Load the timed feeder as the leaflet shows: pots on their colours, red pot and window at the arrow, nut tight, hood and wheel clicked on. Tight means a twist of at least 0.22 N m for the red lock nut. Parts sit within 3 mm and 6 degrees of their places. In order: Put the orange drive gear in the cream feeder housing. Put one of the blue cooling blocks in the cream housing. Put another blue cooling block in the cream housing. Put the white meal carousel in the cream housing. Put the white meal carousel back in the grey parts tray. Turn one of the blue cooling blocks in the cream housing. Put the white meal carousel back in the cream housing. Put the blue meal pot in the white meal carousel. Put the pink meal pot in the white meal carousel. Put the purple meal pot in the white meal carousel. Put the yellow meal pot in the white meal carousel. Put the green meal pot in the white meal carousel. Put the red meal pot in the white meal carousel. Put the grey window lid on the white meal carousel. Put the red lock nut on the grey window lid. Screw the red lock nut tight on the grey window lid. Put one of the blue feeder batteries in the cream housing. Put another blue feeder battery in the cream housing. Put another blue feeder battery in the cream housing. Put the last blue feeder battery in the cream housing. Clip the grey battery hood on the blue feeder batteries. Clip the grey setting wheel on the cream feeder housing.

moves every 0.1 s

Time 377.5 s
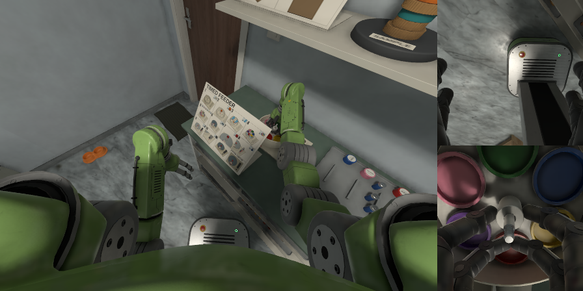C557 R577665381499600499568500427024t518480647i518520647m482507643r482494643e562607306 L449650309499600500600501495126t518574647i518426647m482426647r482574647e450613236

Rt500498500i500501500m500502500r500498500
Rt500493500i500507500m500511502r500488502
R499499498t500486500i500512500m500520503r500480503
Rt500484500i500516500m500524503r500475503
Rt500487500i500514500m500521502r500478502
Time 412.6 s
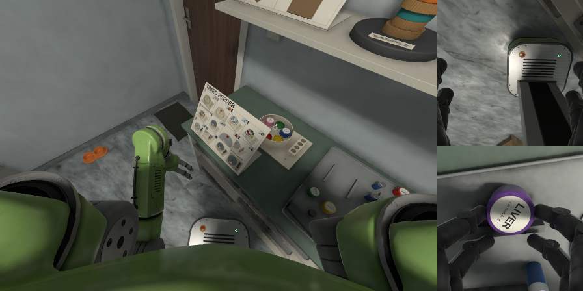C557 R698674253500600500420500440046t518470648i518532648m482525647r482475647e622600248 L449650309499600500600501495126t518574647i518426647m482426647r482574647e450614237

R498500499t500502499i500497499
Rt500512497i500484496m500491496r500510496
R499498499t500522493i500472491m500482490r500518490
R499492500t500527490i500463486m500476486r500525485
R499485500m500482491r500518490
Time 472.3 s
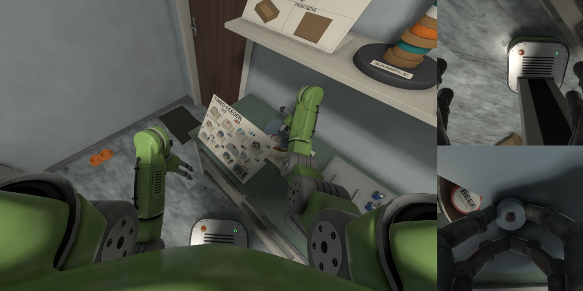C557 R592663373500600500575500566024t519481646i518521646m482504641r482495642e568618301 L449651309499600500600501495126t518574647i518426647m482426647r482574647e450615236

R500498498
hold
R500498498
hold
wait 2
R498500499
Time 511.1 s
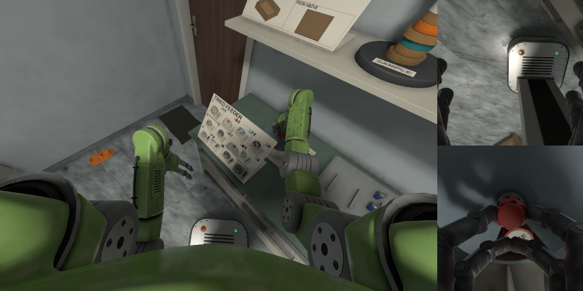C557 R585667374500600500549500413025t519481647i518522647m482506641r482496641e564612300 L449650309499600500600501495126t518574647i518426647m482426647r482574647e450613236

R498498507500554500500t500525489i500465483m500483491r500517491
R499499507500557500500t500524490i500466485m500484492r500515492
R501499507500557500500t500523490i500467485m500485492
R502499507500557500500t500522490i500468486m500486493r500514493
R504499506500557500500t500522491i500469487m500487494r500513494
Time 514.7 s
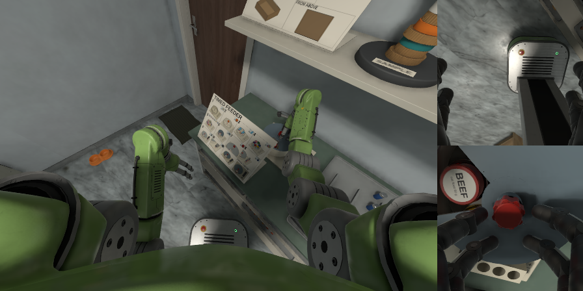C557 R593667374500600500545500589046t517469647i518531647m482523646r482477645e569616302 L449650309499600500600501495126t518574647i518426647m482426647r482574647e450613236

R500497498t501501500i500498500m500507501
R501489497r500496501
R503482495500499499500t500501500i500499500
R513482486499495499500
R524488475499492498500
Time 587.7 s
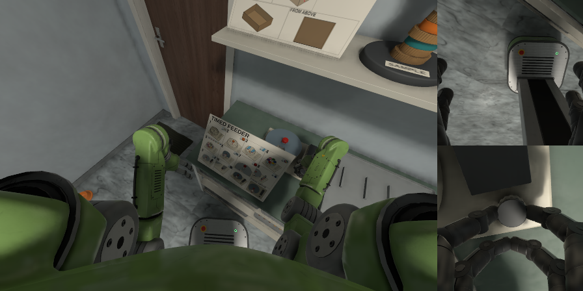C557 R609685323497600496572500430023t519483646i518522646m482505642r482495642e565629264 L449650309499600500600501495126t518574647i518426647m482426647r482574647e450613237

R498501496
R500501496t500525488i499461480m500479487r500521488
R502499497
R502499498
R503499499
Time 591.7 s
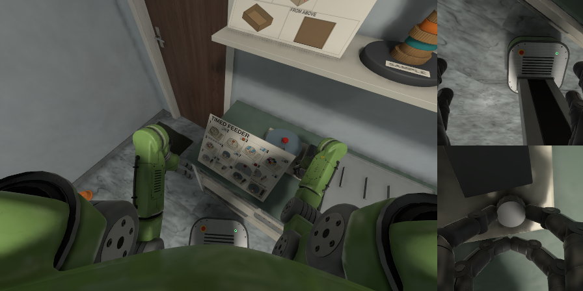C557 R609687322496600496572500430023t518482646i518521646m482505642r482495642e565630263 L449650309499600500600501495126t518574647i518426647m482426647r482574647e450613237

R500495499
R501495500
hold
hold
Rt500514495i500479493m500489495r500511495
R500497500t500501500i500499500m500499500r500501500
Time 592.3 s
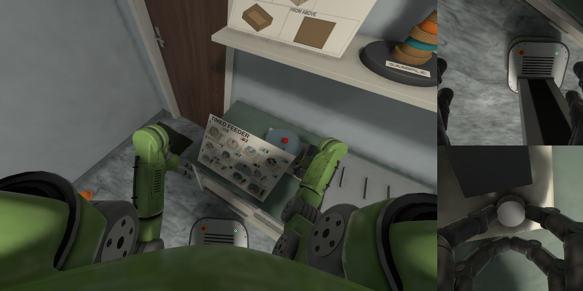C557 R609687322496600495572500430024t518482647i518521647m482505642r482495642e565629263 L449650309499600500600501495126t518574647i518426647m482426647r482574647e450613236

R500498499t500499500i500501500m500501500r500499500
R500500499t500499499i500501499m500501499r500499499
R500500499t500499499i500501499m500501499r500499499
R500499500t500499500i500502500m500502500r500498500
Rt500492500i500508500m500514503r500486503
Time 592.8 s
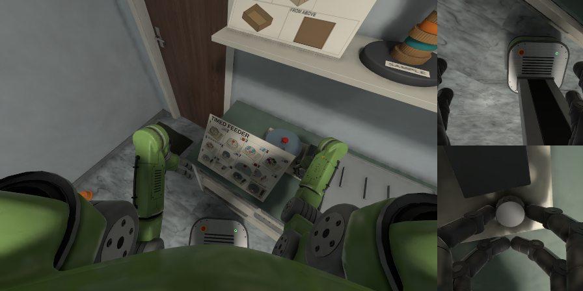C557 R609687322496600496572500430030t518478647i518524647m482508642r482492642e565629264 L449650309499600500600501495126t518574647i518426647m482426647r482574647e450613237

R499500499t500485500i500512500m500522504r500478504
Rt500483500i500516500m500526504r500474504
R499498498t500486500i500515500m500523502r500477502
R499491499t500493500i500509500
R500483499i500503500m500508500r500492500
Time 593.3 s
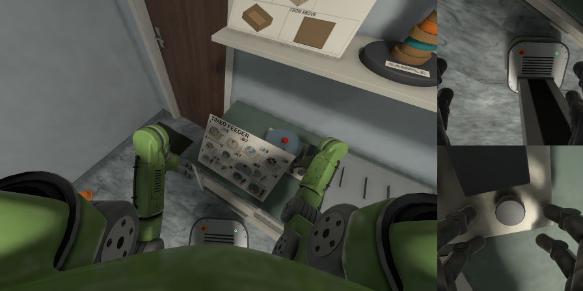C557 R609686322496600496572500430069t518458647i518543647m482539647r482461647e565629263 L449650309499600500600501495126t518574647i518426647m482426647r482574647e450613237

R500474500
R499467499m500502500
R499461499r500499500
R499458499
R500460499
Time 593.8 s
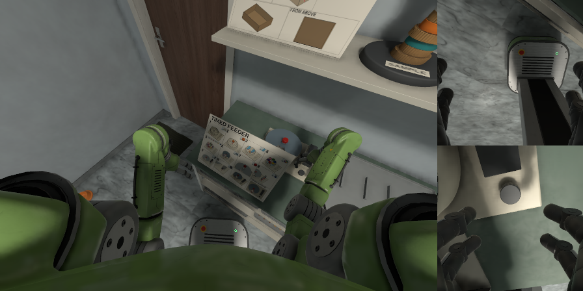C557 R609669322497600496572500430070t518457647i518543647m482543647r482458647e565622264 L449650309499600500600501495126t518574647i518426647m482426647r482574647e450613237

R500464500
R500473499
R499481499
R499491499
hold
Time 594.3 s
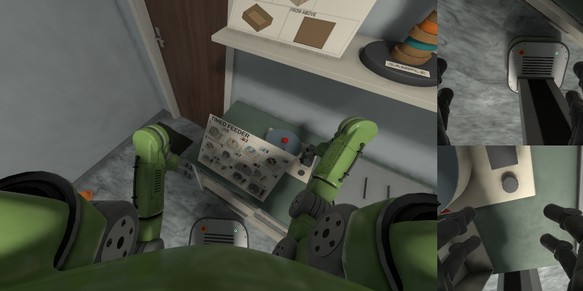C557 R609657322496600496572500430070t518457647i518543647m482543647r482457647e566615266 L449650309499600500600501495126t518574647i518426647m482426647r482574647e450613237

hold
R500499499
hold
hold
hold
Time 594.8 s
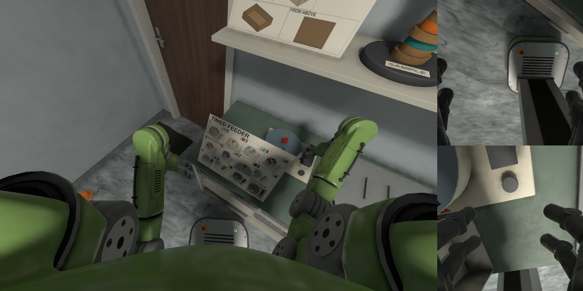C557 R609657322496600496572500430070t518457647i518543647m482543647r482457647e566614266 L449650309499600500600501495126t518574647i518426647m482426647r482574647e450613237

hold
hold
hold
hold
hold
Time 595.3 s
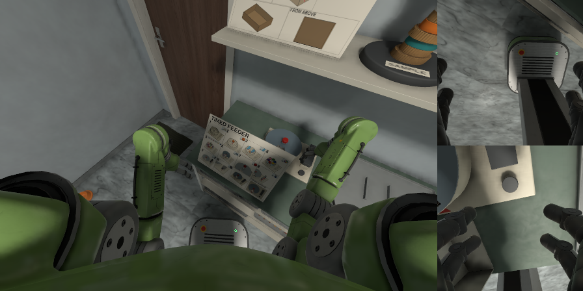C557 R609657322496600496572500430070t518457647i518543647m482543647r482457647e566614266 L449650309499600500600501495126t518574647i518426647m482426647r482574647e450613237

done
